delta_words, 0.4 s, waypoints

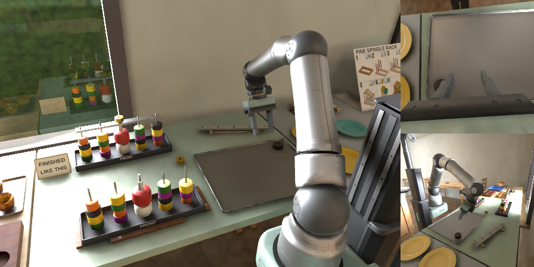R 238 607 980, 18 87 -47, -93 0 -36, 55. Base. Camera 718, 0 53 85, 100 -1 0

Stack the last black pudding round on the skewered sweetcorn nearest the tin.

R right 75 down 32 away 50 tipaway 0 B500500500
